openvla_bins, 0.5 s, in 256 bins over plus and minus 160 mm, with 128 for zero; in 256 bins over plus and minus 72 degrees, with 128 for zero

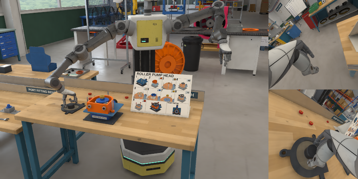R -486 117 1866, 3 94 35, 86 -20 47, 40, tips 12 12 134, 16 89 135, 6 47 80, -11 44 71. L 666 -195 1820, 2 94 35, -18 -35 92, 24, tips 14 -23 134, 16 -79 135, 7 -47 80, -11 -44 72. Base. Camera 1638, -2 -93 -35

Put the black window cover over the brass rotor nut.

128 128 128 128 128 128 36 129 145 125 129 109 124 128 128 125 128 128 126 128 128 128 128 128 128 59 128 128 128 128 128 128 128 128 128 128 128 128 128 128 128
